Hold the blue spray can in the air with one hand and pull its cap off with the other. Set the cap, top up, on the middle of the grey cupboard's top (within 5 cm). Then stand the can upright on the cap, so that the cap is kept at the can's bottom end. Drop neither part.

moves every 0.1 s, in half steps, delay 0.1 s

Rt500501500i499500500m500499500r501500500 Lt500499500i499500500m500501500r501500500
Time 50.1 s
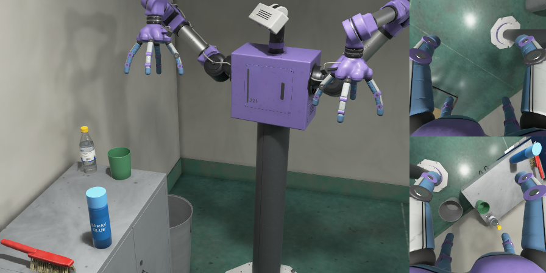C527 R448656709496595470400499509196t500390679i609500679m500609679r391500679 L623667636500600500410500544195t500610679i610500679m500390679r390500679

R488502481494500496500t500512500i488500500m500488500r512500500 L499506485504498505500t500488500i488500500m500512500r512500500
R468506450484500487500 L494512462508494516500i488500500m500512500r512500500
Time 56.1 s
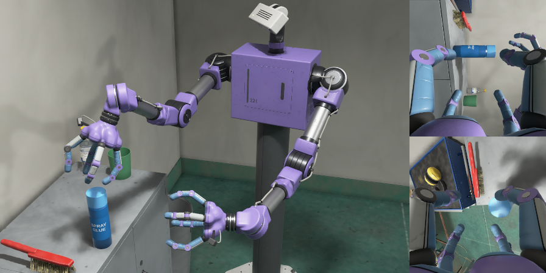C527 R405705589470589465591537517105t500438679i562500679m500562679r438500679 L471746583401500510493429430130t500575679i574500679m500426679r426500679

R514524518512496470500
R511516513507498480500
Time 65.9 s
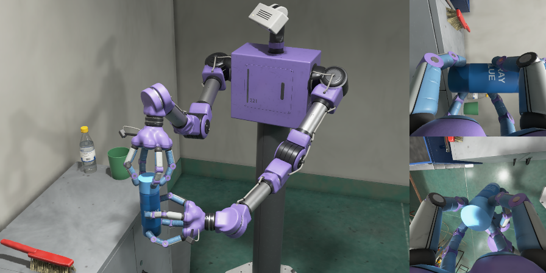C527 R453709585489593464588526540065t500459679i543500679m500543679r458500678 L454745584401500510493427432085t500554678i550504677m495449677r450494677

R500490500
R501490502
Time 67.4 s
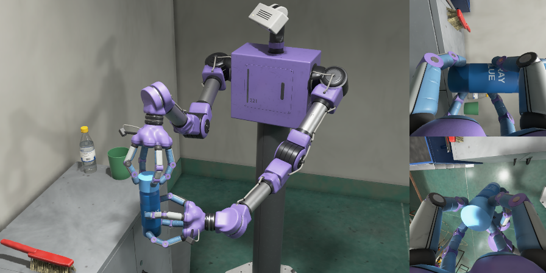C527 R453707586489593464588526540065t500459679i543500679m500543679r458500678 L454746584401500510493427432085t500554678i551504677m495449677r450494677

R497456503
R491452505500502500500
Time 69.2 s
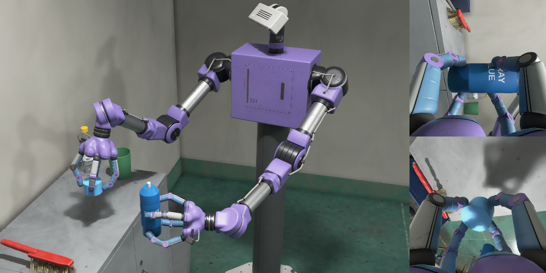C527 R393738625478594473597524504065t500459679i544500679m500543679r458501678 L454746584401500510493427432085t500554678i551504677m495449677r450494677

R435568553502512499500 Lt499477492
R437566552501512502500 Lt499477492
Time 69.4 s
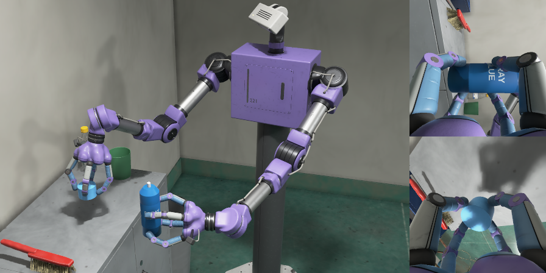C527 R386745630477594475597524500065t500459679i544500679m500543679r458501678 L454746584401500510493427432085t500554678i551504677m495449677r450494677

R444564545501512502500 Lt499477492
R454564537500510500500i484501494r512500496 Lt499477492
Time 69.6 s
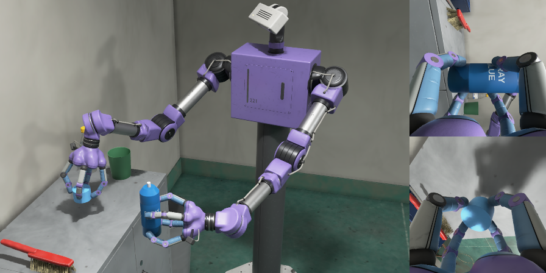C527 R379753635476594476597524496065t500459679i544500679m500543679r458501678 L454746584401500510493427432085t500554678i551504677m495449677r450494677

R465560526500506500500 Lt498477492
R479558517500504500500 Lt498477492
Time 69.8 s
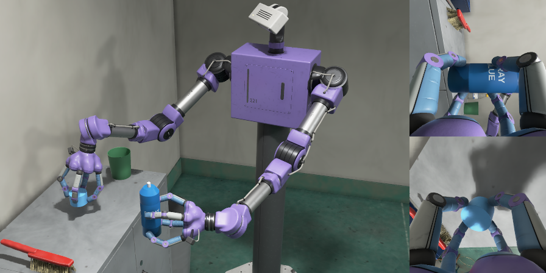C527 R375759638476594477597523493065t500459679i544500679m500543679r458500678 L454746584401500510493427432085t500554678i551504677m495449677r450494677

R490550508 Lt498477492
R498542505 Lt498477492
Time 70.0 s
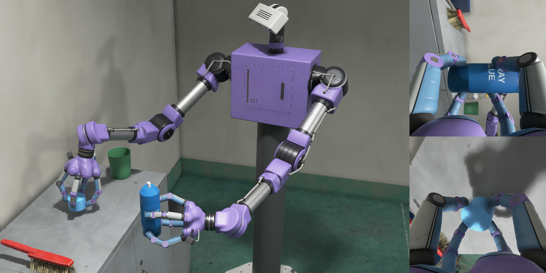C527 R374765639476594477597523492065t500459679i544500679m500543679r458500678 L454746584401500510493427432085t500554678i551504677m495449677r450494677

R499530503 Lt498477492
R500520500 Lt498477492
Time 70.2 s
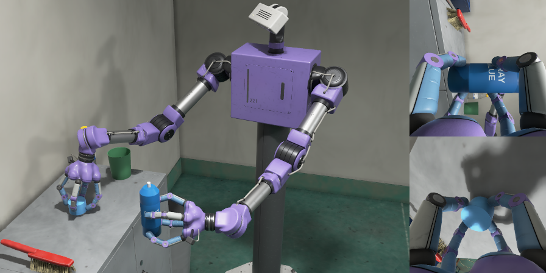C527 R374769640475594477597523492065t500459679i544500679m500543679r458500678 L454746584401500510493427432085t500554678i551504677m495449677r450494677

R502510499 Lt498477492
R502504499 Lt498477492
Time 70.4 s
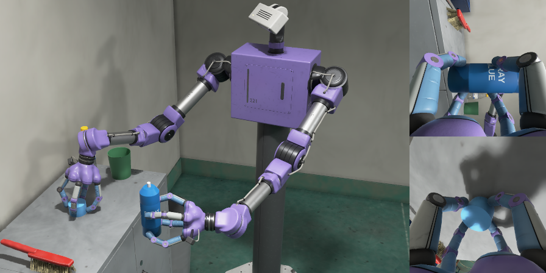C527 R374770640475594477597524492065t500459679i544500679m500543679r458500678 L454746584401500510493427432085t500554678i551504677m495449677r450494677

Lt498477492
Lt498477492
Rt500507497i488500495m501489496r509500497 Lt498477492
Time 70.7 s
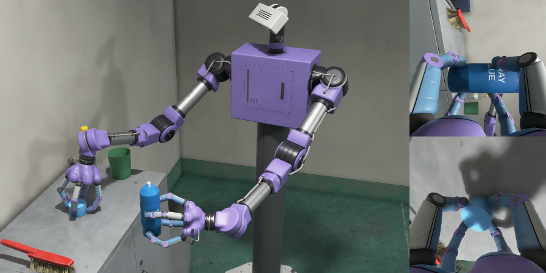C527 R374770639475594477597524492067t500458679i545500679m500544679r457500678 L454746584401500510493427432085t500554678i551504677m495449677r450494677

Rt500502499i496500499m500496499r503500499 Lt498477492
Rt500499500i501500500m500501500r499500500 Lt498477492
Rt500497500i503500500m500503500r497500500 Lt498477492
Rt500495500i505500500m500505500r495500500 Lt498477492
Rt500492500i507500500m500508500r492500500 Lt498477492
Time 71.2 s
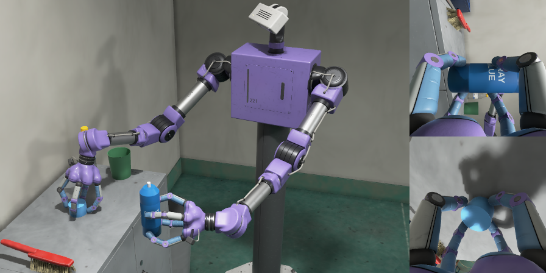C527 R374770639475594477597524492073t500454679i547500679m500547679r454500678 L454746584401500510493427432085t500554678i551504677m495449677r450494677

Rt500494500i504500500m500505500r495500500 Lt498477492
Rt500497500i504500500 Lt498477492
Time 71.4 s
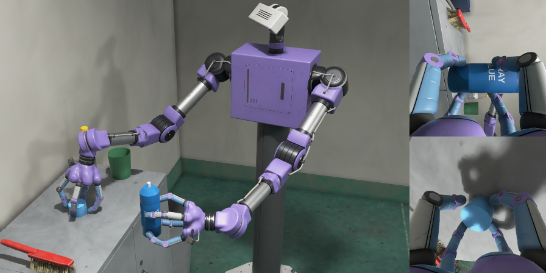C527 R374770639475594477597524492081t500450679i549500679m500550679r450500678 L454746584401500510493427432085t500554678i551504677m495449677r450494677

R500496500t500499500i504500500m500502500r499500500 Lt498477492
R500474500 Lt498477492
